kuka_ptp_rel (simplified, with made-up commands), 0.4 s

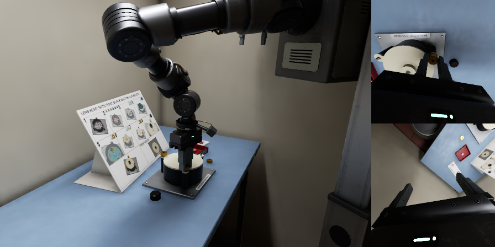R joints 147 -4 -133 104 -30 45 -159, 457 -22 488, 0 0 -100, 0 100 0, 110. L joints 57 76 -107 130 -53 -36 156, 235 421 94, 0 0 -100, -38 92 0, 24. Torso joints 925. Base. Camera -455 808 479, 84 -47 -29, -48 -88 2

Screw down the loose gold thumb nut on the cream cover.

L: PTP_REL {A1 0.08, A2 -0.05, A3 0.15, A4 0.05, A5 -0.36, A6 0.14, A7 -5.35}
L: GRIP(0.2)
